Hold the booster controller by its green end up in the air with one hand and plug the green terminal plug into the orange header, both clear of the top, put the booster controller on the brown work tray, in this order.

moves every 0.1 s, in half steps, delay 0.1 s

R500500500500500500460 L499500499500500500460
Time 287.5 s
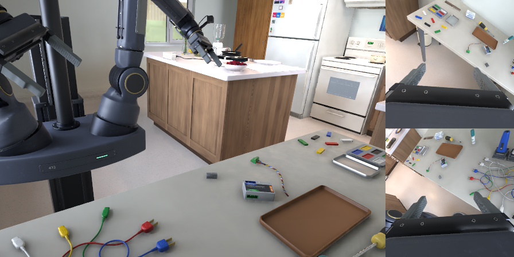C522 R434529383575566504475534409110e331470428 L523536513557567453454478414110e454464479

R513504501500500500460 L504504487501500501460
R537512503497498500460 L514510469504500501460
R564524504 L524518445507502504500
R586532507494498500460 L533526428510504507460
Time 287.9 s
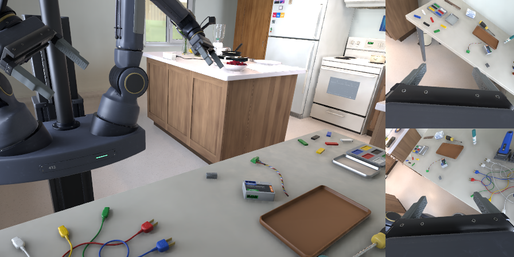C522 R441531384575566504476533409094e333468418 L526538506556569454454480414093e450463478

R576526509496498499472 L527524436510502507460
R549512507 L517514460506502506464
R524504504499500499500 L507506482
R520504506 L504504487501500501500
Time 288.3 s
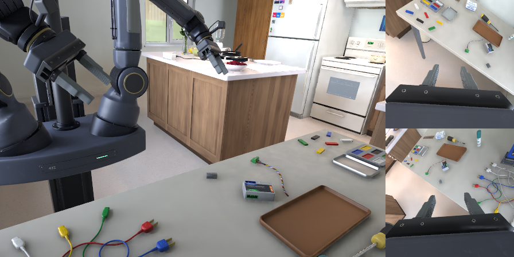C522 R453535385575566504477531408066e339468401 L531542497552574457453482413042e447463477

R520508503499500499500 L504504484503500500500
R518508501 L506506483504500501500
R517506503499500499500 L506506483
R518506504497498500500e525492503 L506506486501502501500
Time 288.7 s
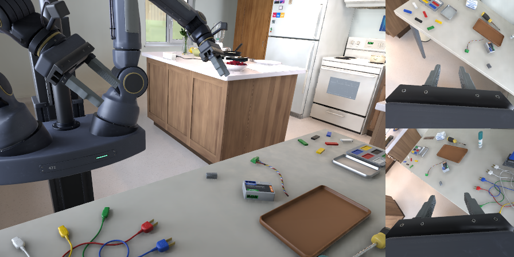C522 R458537385575566503477530407066e342469395 L532544493551575458454483413042e446463477

R518506504e527492504 L506506486501502501500
R520506503e525494500 L507506484
R530510502499500499500e535496493 L510508476503500503500
R548518506496498499500e561494490 L517516460506502506500
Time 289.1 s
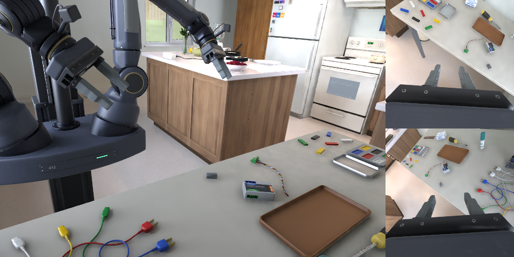C522 R463539386575566503478529407066e348468395 L534545489550577459453484413042e446463478

R565526509494498500500e581494490 L523524446510504507500
R578532510494498500500e595496496 L528530438511504509500
R590538512493498499500e612502502 L531536427513504510500
R596542512493496499500e616508509 L534540424513504510500
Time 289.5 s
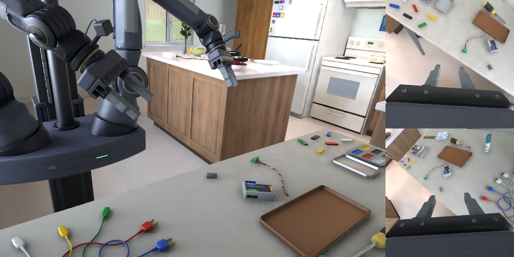C522 R480546388575566502480525405066e369467393 L540552476543583464451488413042e450463480

R596544512493496499500e616516512 L533542422514504511500
R596546512490496499500e615524513 L531544424516506513500
R595546510490496499500e607532514 L531544427514506514500
R576540509493498499500e586532513 L524536439511504511500
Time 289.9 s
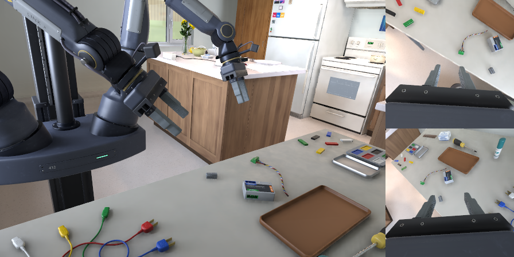C522 R501556390575566500483519403066e393472396 L548562459533590472449492415042e464466487

R547526507496498499500e552522507 L514524463508502506500
R524514504e531516503 L506514477506502503500
R521512501497498497500e528514503 L503514480504502504500
R525516503e530516504 L506514480504502504500
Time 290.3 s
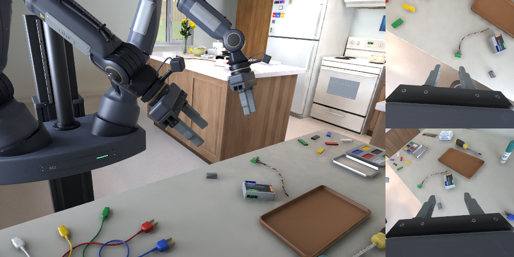C522 R509561391576565499485516403066e402476398 L550567452529593476447494415042e473470492

R525516503497500500500e528516503 L507514482504502504500
R524516504497500500500e528516503 L506516480506502506500e534514497
R524514504496498499500e528516503 L506516480506502506500e533508482
R523518503e528518503 L504518479506504506500e528506472
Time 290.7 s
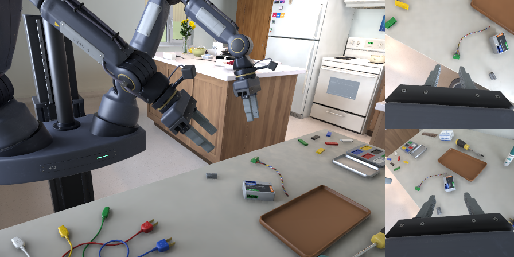C522 R515565391576565498485514402066e408479399 L552571448524595479446496416042e480472491

R523518503497498500500 L504520482506504506500e528508469
R525518503497498500500 L506520480506504506500e530508468
R524518504496498499500 L507518482507502504500e528510466
R524520504496498499500 L504518482508502506500e527510468
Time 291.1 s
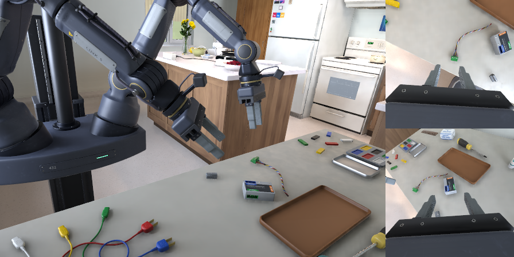C522 R521569392576565498487512402066e414484400 L554575444520597483445497417042e486474484

R534530503494498500500 L506528477510504510500e538518459
R552552504490496499500 L510552468514508517500e560534438
R559570506487494499500 L511568466518510521500e568546421
R549572502487494499500 L506566475520508520500e557546424
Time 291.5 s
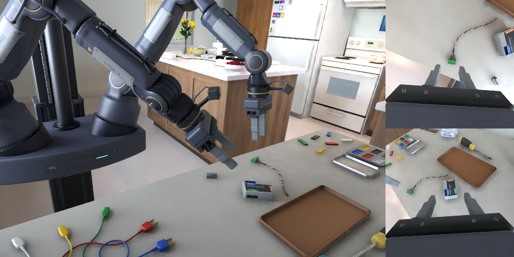C522 R532580393576565496490505401066e425494402 L557586438508599493441499420042e497480472

R531558500490494499500 L499550487514506514500e540536441
R516542501493496499500 L496536496507504507500e524524462
R506526503 L497522500503502503500e516516479
R501512501
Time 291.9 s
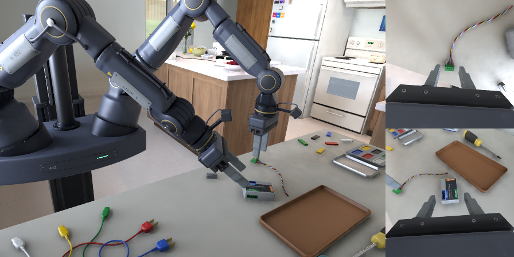C522 R537590393576565495493500400066e432502401 L557595436500600500438500422042e502486463

hold
hold
L497498500
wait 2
R494496500 L496496501
hold
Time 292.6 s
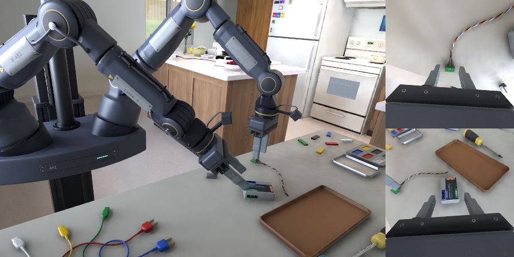C522 R537591393576564495493500400066e432502401 L557595436500600500438500421042e502486463

hold
L497498500
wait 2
R504508501 L497506500500502500500
R511520500 L496514499501502501500e507510484
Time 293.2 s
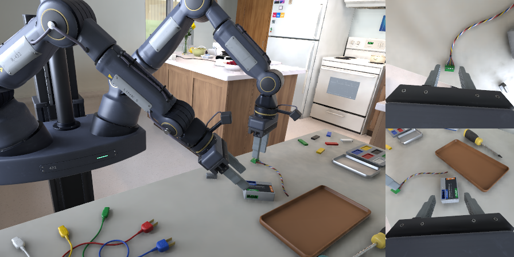C522 R537591393576564495493500400066e432503401 L557595436500600500438500422042e502486463

R517528500 L496522499e510514479
R517528500 L499522499e509514480
R514526500 L497520500e509512483
R511520500 L497516500e507510484
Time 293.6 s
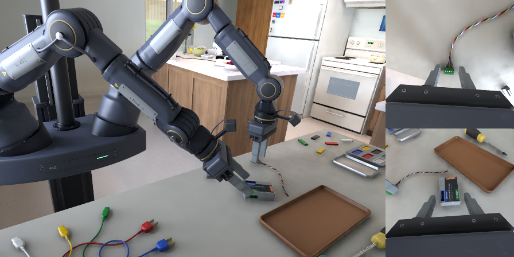C522 R541597393576565495493500400066e436510401 L557600436499600501437500422042e504488459

R504510501 Le504506490
hold
hold
R497496500499500499460 L497498500500500500460
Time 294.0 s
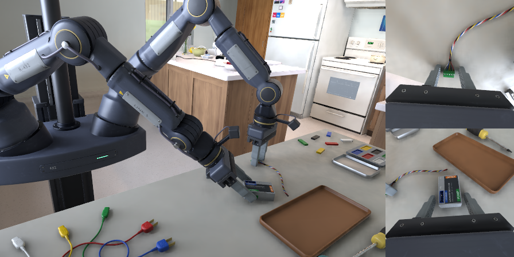C522 R542599393576564494493500400066e437511401 L557602436500600501437500422042e504489458

R497498500500500500460 L499498501500500500460
R499498501500500500460 L499498501500500500460
hold
R497498500500500500460 L497498500
R497498500500500500490 L497498500500500500472
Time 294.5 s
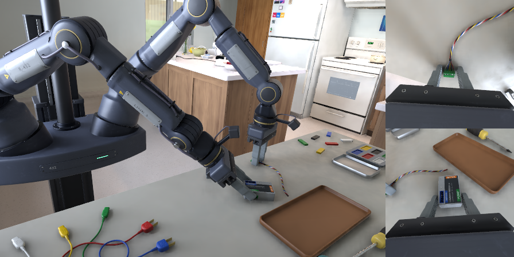C522 R542599393576564494493500400050e437511401 L557602436499600501437500422025e504489458

R497498500500500500490
R497498500500500500490
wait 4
R494476500501502499500 L496478499496500501500
R493456501508502497500 L494456491492500503500
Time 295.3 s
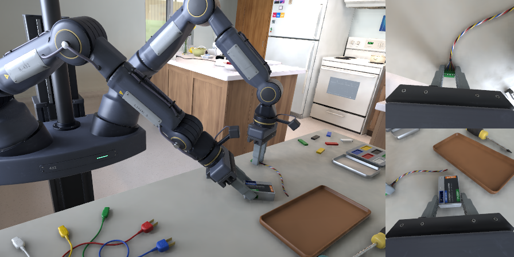C522 R542598393576564494492501400050e436510402 L557600435499600500437499422025e504488459

R487440504520502494500 L492440483480498508500
R482440504530502493500 L490438473472496514500
R479436504535502490500 L489436466466496517500
R473438504537502489500 L486436458465496518500
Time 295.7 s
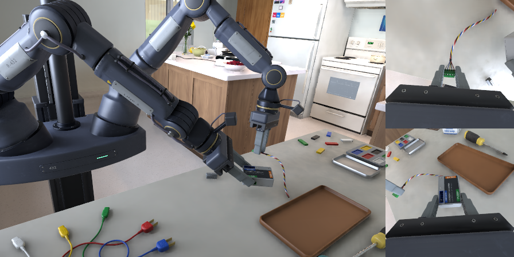C522 R539585394579560505491520403050e429504389 L555588430490598481440479423025e501485466

R467438504537502489500 L482438453465496518500
R465440504535502490500 L482438450465494518500
R462442504535504490500 L480440446465494518500
R459444504537504492500 L480440443465496518500
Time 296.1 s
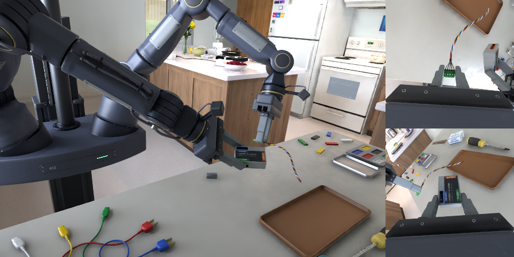C522 R532573394584551518491546411050e416503371 L552575419479587456448452430025e501484471

R458446503538502490500 L478442441465496518500
R456446501537502489500 L478442438463496517500
R456450501535502490500 L476446439465496515500
R458450503537502489500 L475446441465496518500
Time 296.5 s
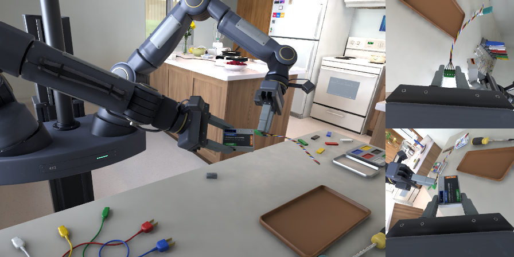C522 R523562395588539528493568427050e403508356 L547563406470570435457429444025e502484473

R459454501537502489500 L473450442465496518500
R460458500535504490500 L472452443463494517500
R462460501535504490500 L472456449466494517500
R463462500537502489500 L472458452466496517500
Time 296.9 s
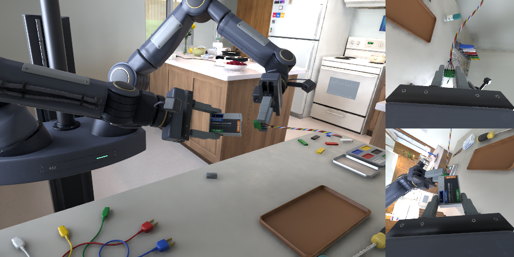C522 R515553395591524534497585448050e392520344 L542553394465546419469412463025e503486475

R469464497537502489500 L470462456465496518500
R475468497535502490500 L469464460463496517500
R479472499535502490500 L469468469463496517500
R482476496535504490500 L470472476466496517500
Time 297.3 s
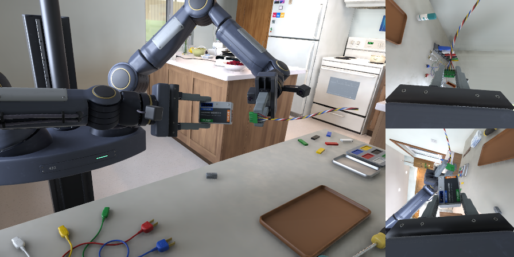C522 R510546394593508537503596473050e385538337 L536545385463518409483402487025e506488476

R489480497531504492500 L473480484470496515500
R494484497527502493500 L475484491475496514500
R500490497517502494500 L473490499483498508500
R503494497510502496500 L475494503492498503500e503504511
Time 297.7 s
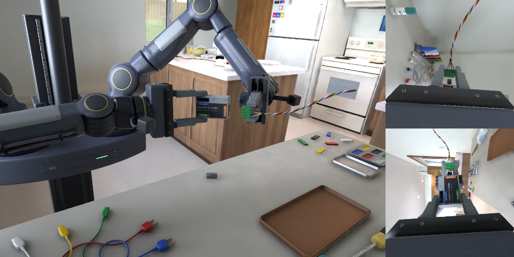C522 R509543393594496535507599491050e385554337 L531542383465498406492400505025e508491477

L483496503
hold
L497498500500502500500
R497498500 L497498500
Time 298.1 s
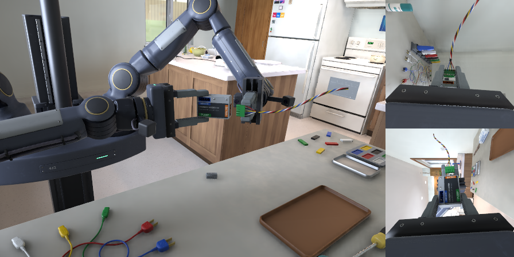C522 R509543393594495534508599493050e385556337 L529542383465497406493400506025e508491479

hold
hold
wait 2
L490500507
L483502511
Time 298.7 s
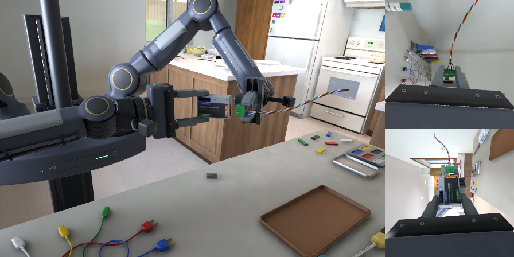C522 R509543392594495534508599493050e385556337 L529542383465497406493400506025e508491479

L483502511
L489500506499500499500
L489500503
R499498499 L489498503
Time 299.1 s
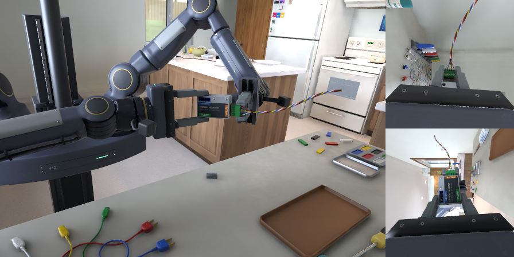C522 R509543392594495534508599493050e385556337 L526543385465496406493401507025e507490480

R500496497 L487498504500502503500
R503498494499502499500 L484500504503504506500
R506498492499504499500e504500501 L480502503504506510500
R509498489e508500503 L477502503504506510500
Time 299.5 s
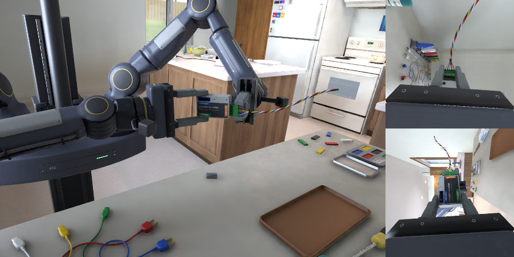C522 R509543393594495535508599493050e385555337 L526543385465496406495400506025e507489480

R510498490499506499500e508502503 L476502504503508506500
R511496489e508508503 L476500504
L476498504496508487500
L476498504490508476500
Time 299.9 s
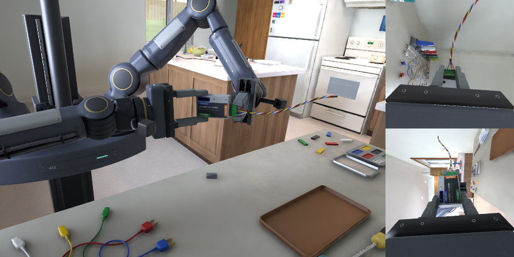C522 R509543393594495535508599493050e385555337 L525543386465496406496400506025e506489480

L476496504492508480500
hold
L477502503504508510500
L477504503510508521500
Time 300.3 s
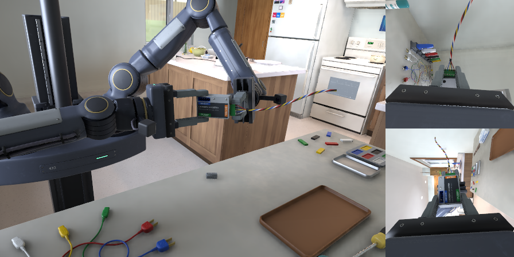C522 R509543393594495535508599493050e385555337 L524542386465496406488401509025e506489480

L479504504507508518500
L479502504
L479500504500508497500
L480498503497506489500
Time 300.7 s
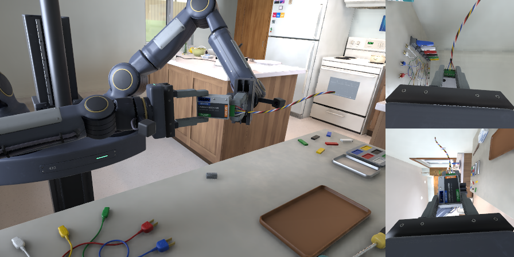C522 R509543393594496535507600493050e385554337 L524543386465496406497400506025e506489480

R509496492500504497500 L483498503
R504496496 L490500501500504497500
R500498500500500500500 L496500501500500500500
R497498503 L503498500500498500500
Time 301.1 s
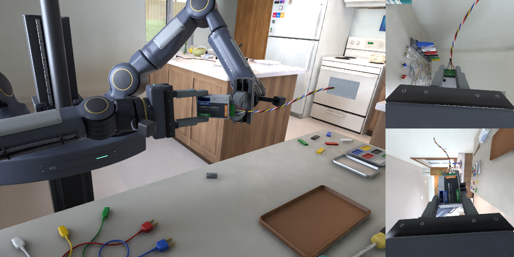C522 R509543392594495534508599493050e385555337 L524543386465496407493400507025e506489480

R496498504 L503498500
L503498500
R493498504500498500500
hold
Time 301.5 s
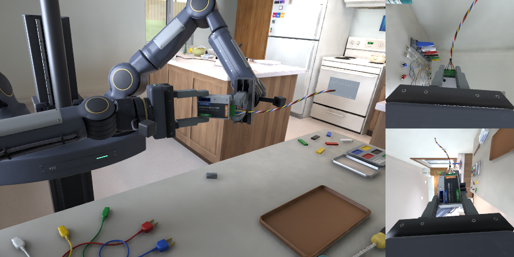C522 R509543392594495534508599493050e385555337 L524543386465496407493400507025e506489480

hold
hold
L503498500499496499517
hold
L503498500500498500500
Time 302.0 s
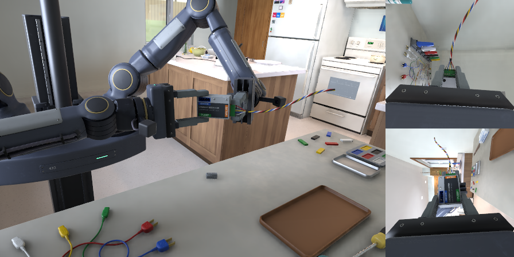C522 R509543392594495535508599493050e385555337 L524543386465496406493401507025e506489480

hold
hold
L497498500
L497498503
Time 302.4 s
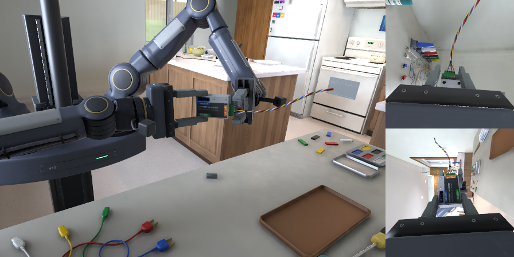C522 R509543393593495535508599493050e385554337 L525543386466496406493400507042e506489480

L503498517
R501498499 L513498535
R518500493493500501500 L520496557
R540506483486500503500 L525494571
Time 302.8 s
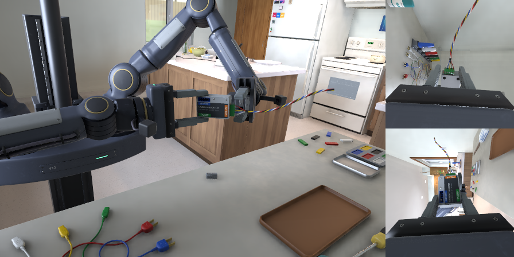C522 R511543392593496535507599491050e386552337 L528543393466496406493400507042e505488483

R565512472479500507500 L525490574
R588518461470498510500 L522488571
R592520456466498511500 L513486552
R589524456465500510500 L507488535
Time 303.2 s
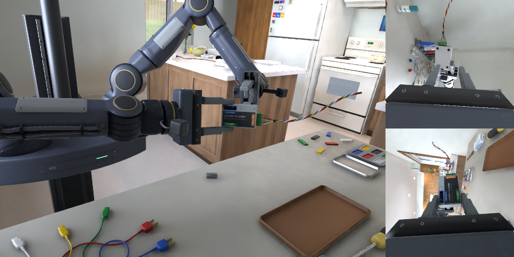C522 R528547385593510536501596472050e398531343 L533541407466496406493400507042e503487487

R582528458463502511500 L500492517
R576532461463502511500
R565532466463500511500e575474570 L496498501
R561536468462500513500
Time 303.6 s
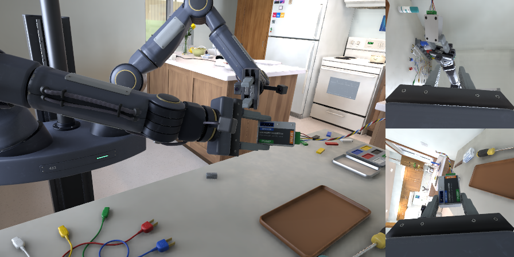C522 R545554376591526532494585448050e415520358 L533540409466496406493400507042e503487487

R552540470462500513500
R544542476463500511500
R537546477463500511500
R531546480462500510500
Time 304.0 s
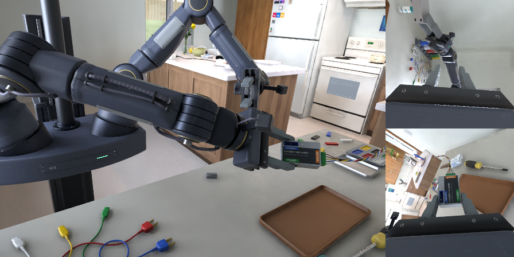C522 R556563370587543523487566426050e429522372 L533540409466496406493400507042e503487487

R524544482462500510500
R518546484463500511500
R516546487463500511500
R511546489465500510500
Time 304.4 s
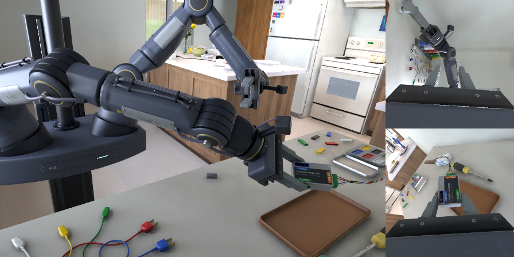C522 R561575367583556508483539410050e437530382 L533540409466496406493400507042e503487487

R504546490463498511500
R501546490463498511500
R499544493465500510500
R494546494465500510500
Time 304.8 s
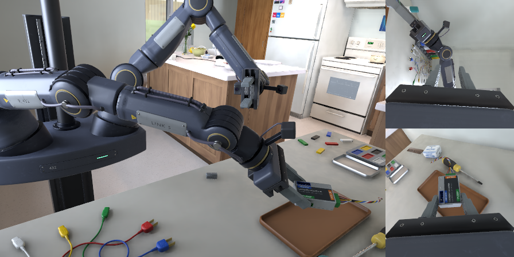C522 R562584365578562495482515403050e441538390 L533540409466496406493400507042e503487487

R493542496472500508500
R492542497483500506500
R490542499492500503500
R489534500
